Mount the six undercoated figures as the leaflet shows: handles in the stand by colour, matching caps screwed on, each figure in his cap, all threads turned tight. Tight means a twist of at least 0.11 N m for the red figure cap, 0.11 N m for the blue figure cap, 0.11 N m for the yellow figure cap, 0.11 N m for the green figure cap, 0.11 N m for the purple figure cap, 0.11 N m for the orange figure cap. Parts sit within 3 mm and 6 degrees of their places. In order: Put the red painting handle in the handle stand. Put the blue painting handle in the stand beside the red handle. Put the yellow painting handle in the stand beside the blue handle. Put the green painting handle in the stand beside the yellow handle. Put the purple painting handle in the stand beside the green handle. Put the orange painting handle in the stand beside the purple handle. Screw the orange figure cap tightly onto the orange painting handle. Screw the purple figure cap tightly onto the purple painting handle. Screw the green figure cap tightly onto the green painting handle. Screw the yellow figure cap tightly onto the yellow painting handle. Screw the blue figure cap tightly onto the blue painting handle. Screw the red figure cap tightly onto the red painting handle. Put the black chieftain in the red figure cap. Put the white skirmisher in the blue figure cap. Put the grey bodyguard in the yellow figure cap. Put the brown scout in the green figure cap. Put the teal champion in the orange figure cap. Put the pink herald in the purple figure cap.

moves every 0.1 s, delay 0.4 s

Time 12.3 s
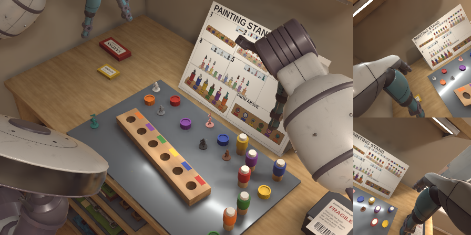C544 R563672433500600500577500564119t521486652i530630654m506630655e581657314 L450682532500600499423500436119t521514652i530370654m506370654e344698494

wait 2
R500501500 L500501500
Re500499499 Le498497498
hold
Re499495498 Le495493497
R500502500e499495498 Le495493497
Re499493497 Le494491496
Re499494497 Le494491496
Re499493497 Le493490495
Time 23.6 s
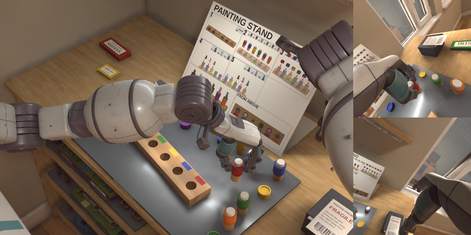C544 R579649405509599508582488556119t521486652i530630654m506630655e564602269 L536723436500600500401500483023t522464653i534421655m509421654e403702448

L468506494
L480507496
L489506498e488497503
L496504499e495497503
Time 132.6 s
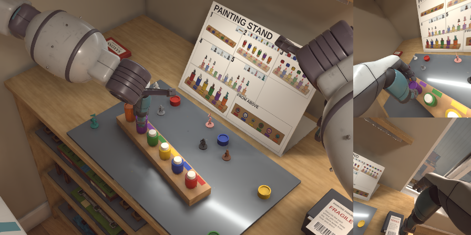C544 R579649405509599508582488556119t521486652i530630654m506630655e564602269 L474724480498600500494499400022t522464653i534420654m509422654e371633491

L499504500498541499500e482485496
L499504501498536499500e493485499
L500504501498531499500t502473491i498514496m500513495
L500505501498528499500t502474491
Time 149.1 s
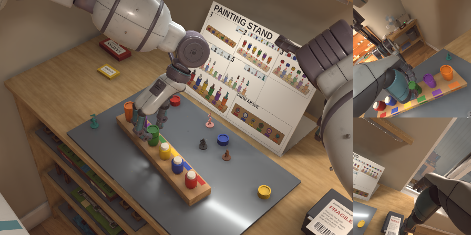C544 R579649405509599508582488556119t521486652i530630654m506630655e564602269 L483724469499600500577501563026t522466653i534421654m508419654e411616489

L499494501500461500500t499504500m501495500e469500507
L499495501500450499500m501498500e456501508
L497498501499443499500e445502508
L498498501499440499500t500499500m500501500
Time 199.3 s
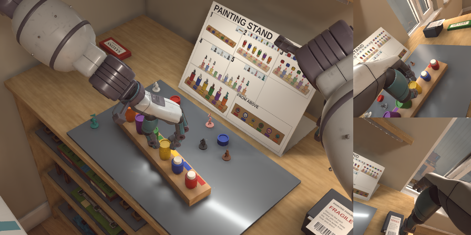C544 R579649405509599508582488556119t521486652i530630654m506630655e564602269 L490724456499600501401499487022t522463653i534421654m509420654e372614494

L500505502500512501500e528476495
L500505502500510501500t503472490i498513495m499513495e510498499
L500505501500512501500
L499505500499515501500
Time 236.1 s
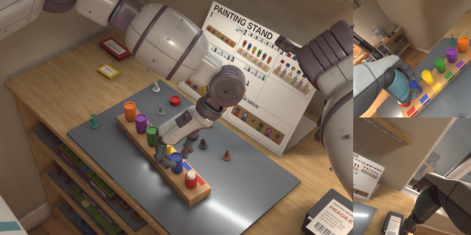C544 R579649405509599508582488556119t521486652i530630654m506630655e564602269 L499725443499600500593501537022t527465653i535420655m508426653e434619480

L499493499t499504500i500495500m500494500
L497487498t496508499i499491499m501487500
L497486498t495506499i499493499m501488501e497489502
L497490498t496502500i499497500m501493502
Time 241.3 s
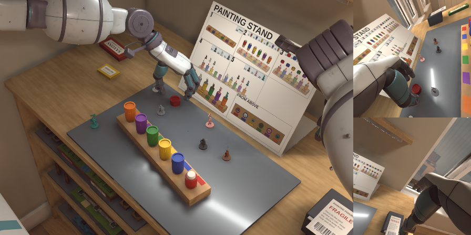C544 R579649405509599508582488556119t521486652i530630654m506630655e564602269 L498735518500600499402500518056t521481653i534404655m509404655e374645489

hold
L500505500t500495500i500504500m500504500
L499511499t500491500i500508500m500508500
L499516499t500489500i500510500m500510500
L500515500t500489500i500511500m500511500
L501510501t500490500i500511500m500510500
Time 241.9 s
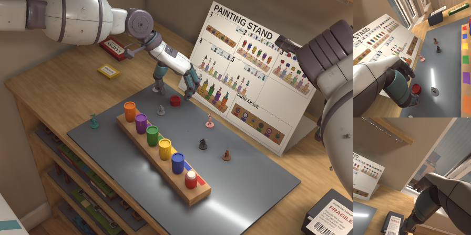C544 R579649405509599508582488556119t521486652i530630654m506630655e564602269 L498735518500600500402500518056t521480653i534404655m509404655e373645489

L500506501t500490500i500506500m500506500
Lt500502500i499506500m500501500
Lt500498499i499503499m500503499
Lt500492497i499506498m500506497
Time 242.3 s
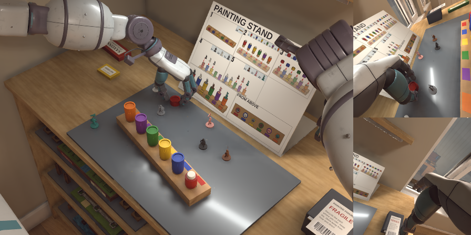C544 R579649405509599508582488556119t521486652i530630654m506630655e564602269 L498741518500600499402500518031t522467653i534416655m509417655e375648488

L500501500500500501500t501484496i499506498m500508497
L500494499t501484496i499507498
L500485497500498500500t501484496i499507498m499508498e494488504
L502473490500493500500
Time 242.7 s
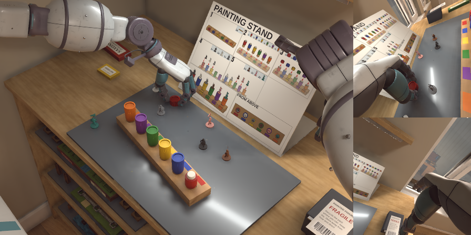C544 R579649405509599508582488556119t521486652i530630654m506630655e564602269 L498741518500600500402500518026t522467653i534421655m509419655e375648488

L502467482500488500500m500509497
L504468474500484500500
L503474471500481500500
L504479468500480500500e486491501
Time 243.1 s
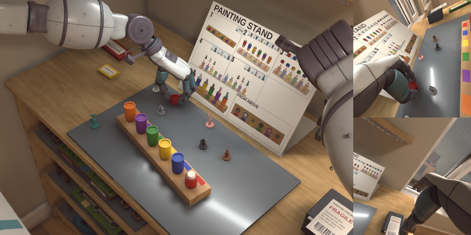C544 R579649405509599508582488556119t521486652i530630654m506630655e564602269 L498738517499600500401500516024t522465653i534422655m509420655e374646488

L504482468500479500500
L505485467500478500500
L505486465500476500500
L506487460500473500500
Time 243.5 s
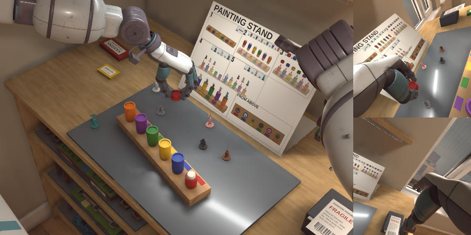C544 R579649405509599508582488556119t521486652i530630654m506630655e564602269 L499726507499600500400499493024t522465653i534422655m509420655e367637490

L506488456500470500500
L507490453500468500500
L507492452500467501500e535518497
L508493451501467501500e545520496
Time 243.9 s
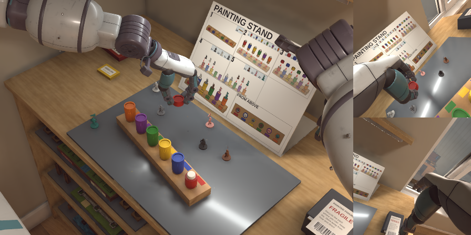C544 R579649405509599508582488556119t521486652i530630654m506630655e564602269 L501720493499600500408499462024t522465653i534422655m509420655e364638490

L508495451501467501500e553523493
L506499450500466502500e559528489
L506500450500466502500e563530484
L507501449500466502500e565531478
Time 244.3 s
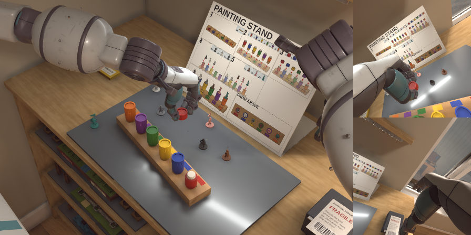C544 R579649405509599508582488556119t521486652i530630654m506630655e564602269 L503715474500600499433499425024t522465653i534422655m509420655e372645489

L506503452500468503500e564521478
L506505460500473503500e560495487
L505505468500478503500e557466497
L504506473500481502500e553455499
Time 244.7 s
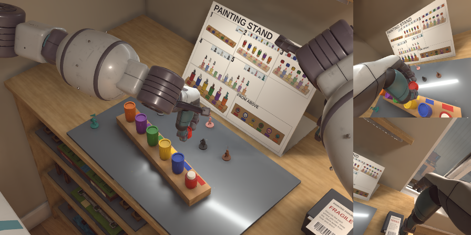C544 R579649405509599508582488556119t521486652i530630654m506630655e564602269 L505714455501600499475499403024t522465653i534422654m509420655e393655485

L503507476500481502500e548462496
L502509478499483502500e540474492
L501508484499487503500e528485492
L501505491499492502500e517491494
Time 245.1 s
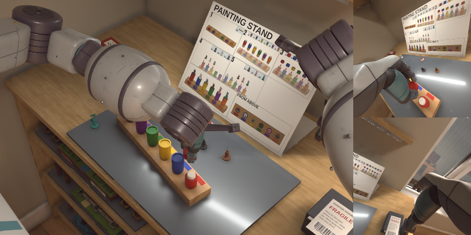C544 R579649405509599508582488556119t521486652i530630654m506630655e564602269 L507715439501600500511500401024t522465653i534422654m509420655e415655479

L500503496e509496497
hold
hold
hold
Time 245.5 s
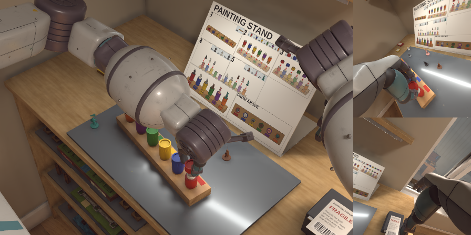C544 R579649405509599508582488556119t521486652i530630654m506630655e564602269 L508718432500600500532500405024t522465653i534422654m509420655e431643477

hold
hold
hold
L500503501t503481495i499509498m499510496e502496499
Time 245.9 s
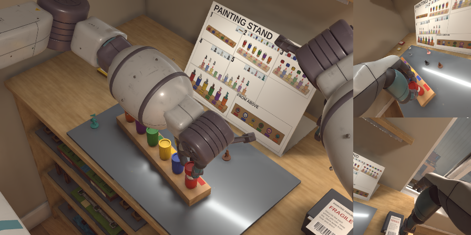C544 R579649405509599508582488556119t521486652i530630654m506630655e564602269 L508719431500600500534500406024t522465653i534422654m509420655e433642477

L500505501t504472491i498513496m499514494e503494500
L500507501m499515494e503496499
L500509500t503471491i497514496m499516494
L501507500t502472491m499515494
L500506500
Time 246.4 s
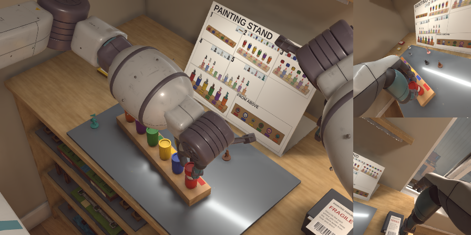C544 R579649405509599508582488556119t521486652i530630654m506630655e564602269 L508719431499600500533500406023t522465653i534422655m509420655e433642476

L500505500t502474492i498513496
L499505500500502500500t502475492i498512496m499513495
L499505499500511500500t501476493
L499507500500524500500t501477493i498511496m500512495e492487508
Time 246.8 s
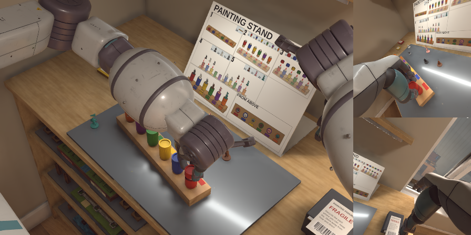C544 R579649405509599508582488556119t521486652i530630654m506630655e564602269 L508722431499600500533500406023t523464653i534422655m509421655e434641476

L499507500500540500500e483476515
L499506501499552500500e472469520
L498506500499559500500t501475493i498511497e461467523
L498506501499561500500t501474492i498512497m499513496e454468523
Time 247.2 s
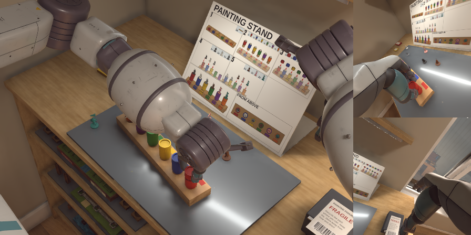C544 R579649405509599508582488556119t521486652i530630654m506630655e564602269 L508723431499600500524500403023t523465653i534422655m508421654e433641476

L498506501499561500500e450469521
L498506501498560500500e451470518
L498506501498557500500e458470513
L498506501497555499500e472467508
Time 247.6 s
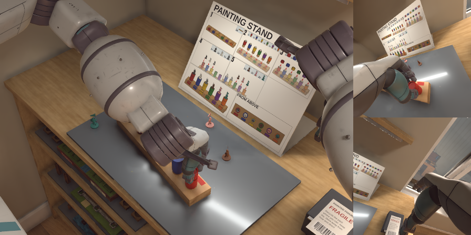C544 R579649405509599508582488556119t521486652i530630654m506630655e564602269 L508724431498600501454500411023t523465653i534423654m509421654e424629483

L499506501497551500500e491459502
L499507501497548500500t501476492i498512496m500512495e515449494
L500506501498542500500e535442485
L499506502498532500500e541449481
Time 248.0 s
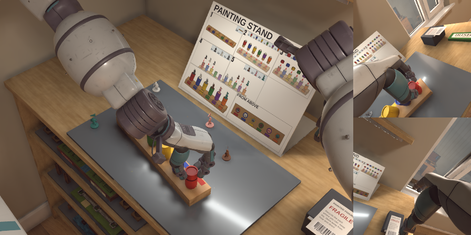C544 R579649405509599508582488556119t521486652i530630654m506630655e564602269 L508724431498600502404499473022t523465653i534423655m508421654e408615490

L499505502499521501500t501473492i498512496m500512496e534465484
L499505503499512502500t502472491i498513496m500513496e521484490
L499505502499507501500t502471491m500513495e510496496
L499505503499505501500t502472491e505500498
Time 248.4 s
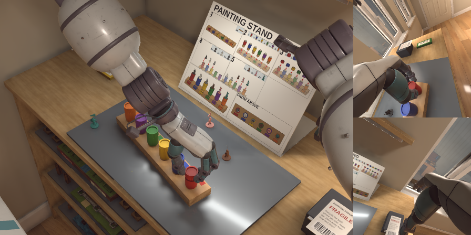C544 R579649405509599508582488556119t521486652i530630654m506630655e564602269 L508724431500600501406500535022t523465653i534423654m508422654e411595488

L499506501500505501500e505502499
L501505501500505500500t501473492i497512496e498509502
L501506501500507500500e479531512
L499505501500509501500e467546518
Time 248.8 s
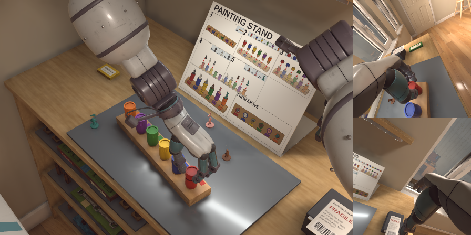C544 R579649405509599508582488556119t521486652i530630654m506630655e564602269 L508724432500600500413500550022t523465653i535423655m508422654e420586484

L497506501499513501500
L499506502499518500500t501474492m500512496
L500505502499523500500
L500506500500531500500t501475492e494546501
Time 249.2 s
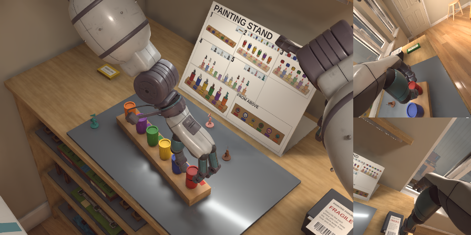C544 R579649405509599509582488556119t521486652i530630654m506630655e564602269 L508724432500600501418499557022t523465653i534423655m508422654e417589486

L500506500500539500500e509539496
L501506501499548501500e527532491
L501506501499555501500e542525486
L501506500500560501500e554517482
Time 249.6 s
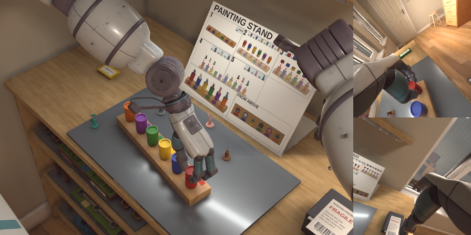C544 R578649405509599508582488556119t521486652i530630654m506630655e564602269 L508724432500600500436500577022t523465653i534423655m508422654e405610491

L502506500500562501500e560509478
L502506500501562502500e561504474
L502506500501561502500e558499473
L501506499501555502500e549496475
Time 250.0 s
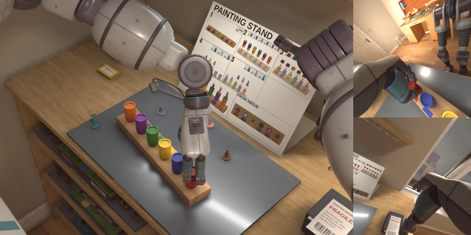C544 R578649405509599508582488556119t521486652i530630654m506630655e564602269 L508724432501600500500500600022t523465653i534423655m508421654e413622488

L500506499502547502500e539495479
L500506500502535501500e527496484
L501506501501524501500e518497489
L500506501501513501500
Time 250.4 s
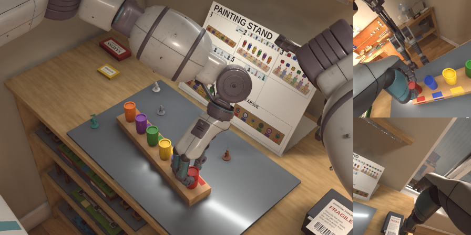C544 R579649405509599508582488556119t521486652i530630654m506630655e564602269 L508725432501600498575500566022t523465653i534423654m508421654e434623480

L500506500
hold
hold
hold
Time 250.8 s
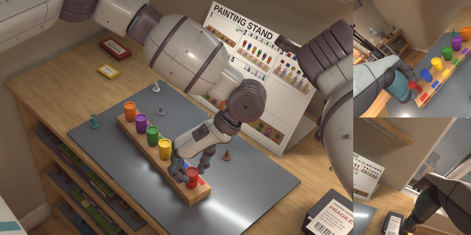C544 R579649405509599508582488556119t521486652i530630654m506630655e564602269 L508725432500600499596501527022t523465653i534423654m508421654e445621474

L500503501t500483496i498508498m500508497
L500500501t500496499i500502499m500502499
Lt500501500i500499500m500499500
hold
L500501499m500499500
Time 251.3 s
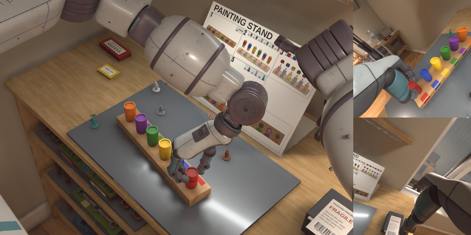C544 R579649405509599508582488556119t521486652i530630654m506630655e564602269 L508725432500600500597501526022t523465653i534423655m508421654e446620473

L500500499500498500500t500500499i500499500m500499500
L500497499500489500500t500503500i500496500m500497500
L500494500500478500500t499506500i499491500m501494500e487501508
L500493501500463500500e476502514
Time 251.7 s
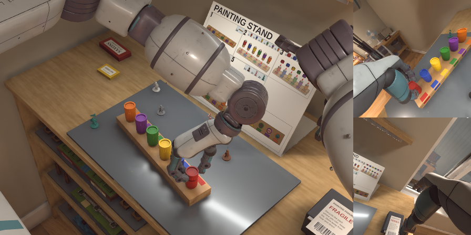C544 R579649405509599508582488556119t521486652i530630654m506630655e564602269 L508724432499600500597501526026t523467653i535421655m508420654e446620473

L499495501500451500500t499502500i499496500e465504519
L498498501499444500500t499499500e454506523
L499499501499442499500i500501500
L499500501499441499500e443500524
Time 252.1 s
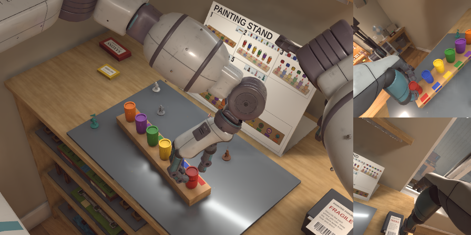C544 R579649405509599508582488556119t521486652i530630654m506630655e564602269 L508723431499600500592500540033t523470653i534417655m508416654e444620475

L499500501499441499500
L499500500499443499500e446489518
L499499500499446498500e454482513
L499499500499453498500
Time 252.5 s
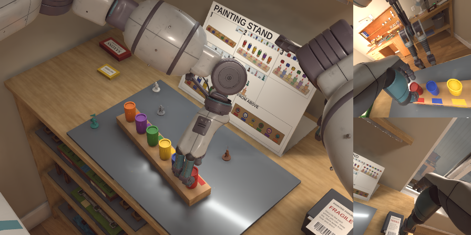C544 R579649405509599508582488556119t521486652i530630654m506630655e564602269 L508722432499600501542499591038t522471653i533413655m509413654e428622483

L499500500499459498500e481469505
L499501499499466498500e491471502
L500499499500472498500e498472500
L500499499500478499500e500479499
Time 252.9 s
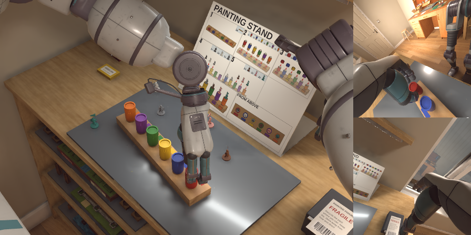C544 R579649405509599508582488556119t521486652i530630654m506630655e564602269 L508722432497600501464498593037t521471653i534414655m509413654e409617490

L499500499500482499500e497492500
L499500499500482500500e485513503
L499501500500479500500
L499501500500475500500
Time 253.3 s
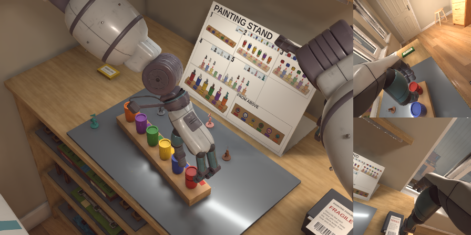C544 R579649405509599508582488556119t521486652i530630654m506630655e564602269 L508722432498600500424499565037t521471653i534414655m509413654e404605491

L500500500501471499500
L500500500501467499500
L501500500501461499500e490544497
L501500500501455499500
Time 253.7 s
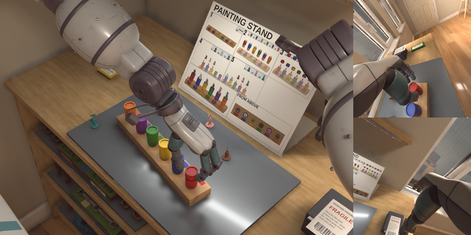C544 R579649405509599508582488556119t521486652i530630654m506630655e564602269 L508722431498600499409498542037t521471653i534414655m509413654e400608492

L501500499502448500500e521538492
L500500499502444500500
L501500498502442500500e548535483
L501502498502441501500
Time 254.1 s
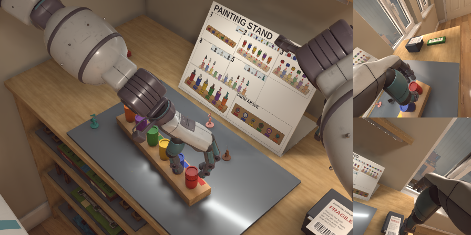C544 R579649405509599508582488556119t521486652i530630654m506630655e564602269 L507722431498600499400498497037t521471653i534414655m509413654e392625492

L501502499502441502500e555536474
L499504498502444502500e551534473
L499504498502453502500e546515478
L500505498502463503500e541495485
